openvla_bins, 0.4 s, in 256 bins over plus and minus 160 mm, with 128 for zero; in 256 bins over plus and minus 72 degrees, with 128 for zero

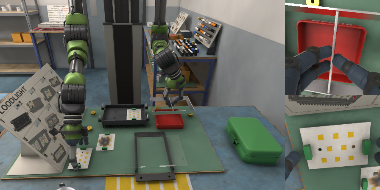R -237 226 690, -1 86 51, -5 -51 86, 103, tips 0 -54 146, 12 66 146, -12 66 146. L 142 41 903, -11 86 50, 99 7 10, 0, tips 0 7 144, 12 -7 146, -12 -7 146. Base. Camera 1347, 1 -87 -50

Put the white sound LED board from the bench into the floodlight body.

128 129 129 128 128 128 209 128 128 128 128 128 128 128 128 128 128 128 128 128 128 128 0 128 128 128 128 128 128 128 128 128 128 128 128
